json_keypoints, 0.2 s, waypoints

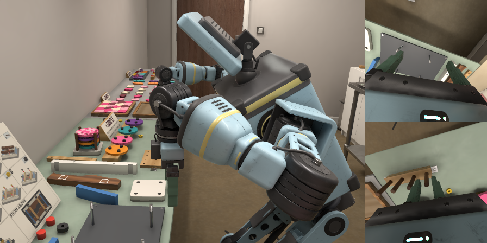R 375 -526 87, -1 0 -100, 14 99 0, 28. L 401 384 202, 0 0 -100, 0 100 0, 110. Base. Camera 448 1102 604, -10 -94 -32, -100 10 2
{"right": {"points": [376.6, -525.8, 207.4, 372.0, -549.7, 87.5, 378.9, -502.5, 87.3]}, "left": {"points": [400.8, 383.3, 322.3, 400.8, 448.8, 202.6, 400.8, 318.8, 202.1]}, "base": [0.0, 0.0, 0.000]}

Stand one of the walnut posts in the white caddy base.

{"right": {"points": [376.5, -525.7, 198.2, 372.1, -549.6, 78.3, 378.9, -502.4, 78.2]}, "base": [-0.2, -0.1, 0.000]}
